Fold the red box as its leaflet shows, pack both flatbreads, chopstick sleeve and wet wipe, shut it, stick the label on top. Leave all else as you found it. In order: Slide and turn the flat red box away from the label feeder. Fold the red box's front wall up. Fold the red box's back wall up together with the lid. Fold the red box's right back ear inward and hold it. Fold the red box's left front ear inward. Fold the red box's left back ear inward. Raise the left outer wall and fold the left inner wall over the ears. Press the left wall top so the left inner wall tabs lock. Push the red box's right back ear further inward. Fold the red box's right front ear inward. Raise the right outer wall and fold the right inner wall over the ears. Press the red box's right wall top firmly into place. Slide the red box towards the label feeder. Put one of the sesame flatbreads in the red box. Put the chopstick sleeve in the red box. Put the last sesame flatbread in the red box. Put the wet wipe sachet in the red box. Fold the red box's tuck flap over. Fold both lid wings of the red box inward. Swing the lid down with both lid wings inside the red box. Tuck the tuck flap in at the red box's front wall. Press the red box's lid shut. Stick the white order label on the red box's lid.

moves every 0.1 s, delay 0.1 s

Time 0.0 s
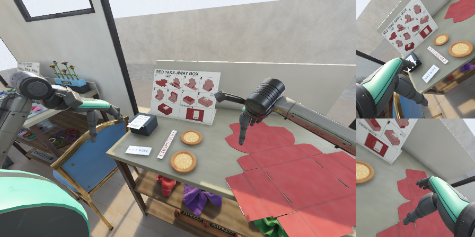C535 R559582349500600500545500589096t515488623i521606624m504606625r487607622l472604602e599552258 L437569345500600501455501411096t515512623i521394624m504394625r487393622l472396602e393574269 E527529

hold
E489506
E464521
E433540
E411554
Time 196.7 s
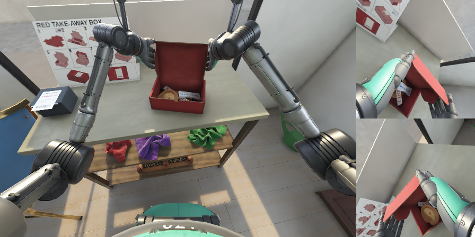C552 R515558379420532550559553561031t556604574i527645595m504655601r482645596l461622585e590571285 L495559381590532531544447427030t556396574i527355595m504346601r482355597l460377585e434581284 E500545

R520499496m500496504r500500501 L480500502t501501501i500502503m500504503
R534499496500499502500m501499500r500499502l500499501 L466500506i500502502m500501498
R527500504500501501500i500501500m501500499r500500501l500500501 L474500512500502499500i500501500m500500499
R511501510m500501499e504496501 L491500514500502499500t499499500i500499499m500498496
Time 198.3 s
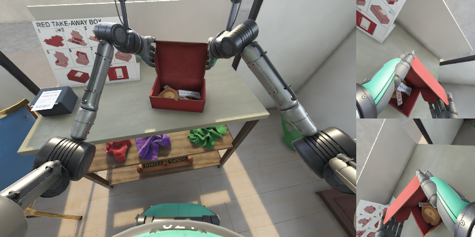C552 R515558381420532551560553560031t556604574i527644596m505655601r482646596l460624584e589571286 L495559384591531528542447426031t555396574i527355595m504345600r482353595l460377585e435580285 E500545

R494505480506498501500i500499502m499499500r500499501l500499501 L500504479505500498500t501501501i500501501m500503503r500503504
R493507476507498501500m499499499e511511483 L500506475506501498500t500500501r500504504e489517477
R493509476506498501500i499500500m499499500r499498502e511510483 L501509476506501498500m499503504r500503504
R494513478505498501500i499499501m498500498 L501511477505502498500i499501502r499504504
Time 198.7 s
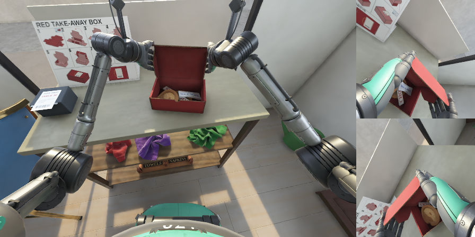C552 R514559373420528554560546565031t556604574i527645596m505655601r483646596l460623585e593576279 L494560376590528532542453422031t556396575i527356596m505346601r483354596l460377585e431587276 E500545

R494516480505498501500i499499501m498500498r499497503 L501515479505502498500i499502502
R494517481505499501500m496500497 L502517481505502497500m497503503r498503503
R495519482504496500500i499498502m495501497 L501519482504504499500i499502502m496504504r498504505
R499517484502489496500m496502494 L498518485502511504500t500500499m495504504
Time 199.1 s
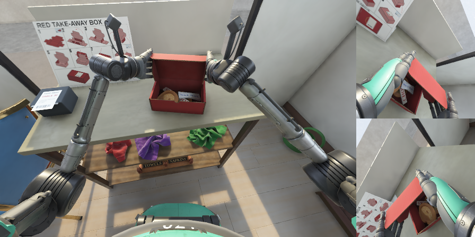C552 R513565365421525556561539569032t556604574i527645595m505656599r484646596l460623585e596580272 L493565368591524534541462417030t555396575i527357597m508345600r484354596l460377585e428593266 E500545

R502515486500483491500i499497503m499499500r497497504e527485490 L496517487501517508500r497505505
R503514488500480489500m501498503r496496504e529478493 L495516488501519510500m494504505r496504504
R503514488500480488500i500497504m502495508 L494516489502520510500m493504505r496504504
R504515488500481487500i501497504m502498505r496496504 L494517489503519511500m493505506r496504504
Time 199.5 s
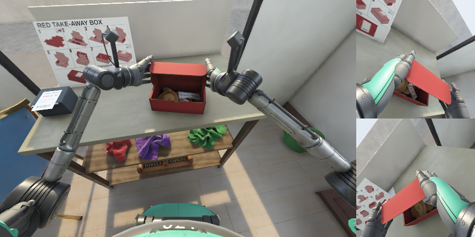C552 R515571358415536539550528582031t556604574i525644596m503656598r483645597l460623585e607573268 L490571362592536517528472408030t555396574i526357597m507345600r483355598l460378586e417589264 E500545

R504516488501482487500m502497505 L493518490504518512500m493506507
R503516489502482486500i501496504m501497504r499500500 L494519490504518513500i501501500
R503519489503481483500r502502498 L494522490505518515500m493507507r501499499
R503527488505480476500r502503497 L493530489509519521500m493508509r502497497
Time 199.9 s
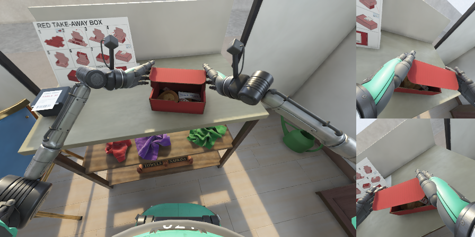C552 R517578353419554521535516592031t556604574i526643597m504656599r480642600l460623585e614566267 L486578357584554501510486401030t555396574i526358597m505344598r480359601l460378586e410585264 E500545

R500533488506483474500i502497504m501496505r502502498 L494536489511515524500i500499500m493509510r502497497
R493531492506495482500i501499501m502495507 L501535491508504515500i500499499m495509510r501498498
R489524496505504493500i500502498m504494507 L508527494504495505500
R492513498m503496505e493509501 L507516497m498507506
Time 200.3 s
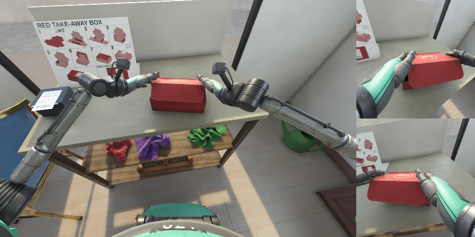C552 R517590348436574518526498597029t556604574i527641600m504654602r482645597l460623585e612569267 L484591353567574503500504400029t555396574i527357597m501348603r482355598l460378586e407586259 E500545

R500501501499499500500i500502498m501498502e502496502 L502504500497501500500i500499500m499506505
R508489503496492502500i500501499m500500499 L496492504493508499500m499505504
R513480505494487503500m499502498 L490483508491513498500m500504504
R515475506493486504500 L487477510491516498500
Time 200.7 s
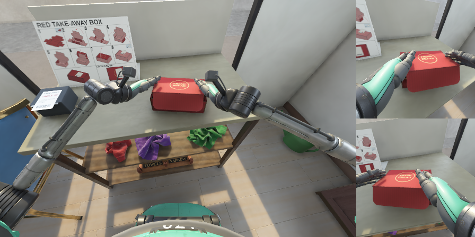C552 R518589348434574513521501598029t556604574i527643597m505651604r481645597l460623585e615563267 L484590353567574498497500400028t555396574i527356597m499351605r482355598l460378586e407583263 E500545

R515474507492486504500m499501499 L486475510491515498500m501501501
R514474510491488505500m500501498 L488474513489512498500m503499499
R514474512490490505500 L490474516488510498500m504496497
R513475513489491505500m500502498 L490475517488509498500m503496496
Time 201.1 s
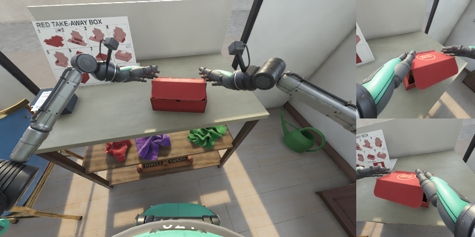C552 R524578351429570491502514599029t556604574i527643597m505652604r482645597l460623585e617556270 L479579357567570474477486404027t555396574i527356597m502352606r482355598l460378586e409574276 E500545

R515475515490492502500m500502497 L489476517492509499500m502496496
R523473520494496492500 L486478520503509503500
R531471525499500482500 L483480522513509506500
R533471527502501477500 L482481522517509507500
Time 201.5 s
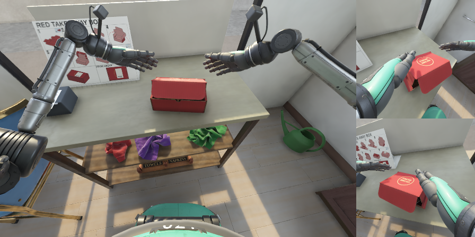C552 R533567358434572477494526597030t556604574i527643597m505654602r482645597l460623585e612550278 L473569365561569462464482409030t555396574i527356597m504347602r482355598l460378586e413565287 E500545

R529475523502501480500 L482481523518509507500
R517486513501501488500m500500501 L482481523519510507500
L485484520516508506500
L492491511509504504500
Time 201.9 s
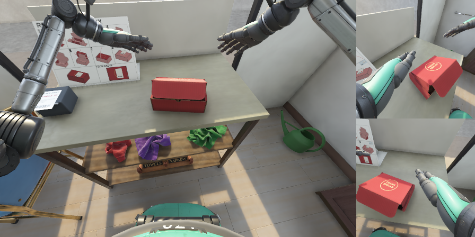C552 R544559366452585479501525597030t556604574i527643597m505654601r482645597l460623585e609544284 L465562375548584474451501413030t555396574i527356597m504346602r482355598l460378586e415557292 E500545

R500500500m500501499 L497497503
Rm500501498
hold
hold
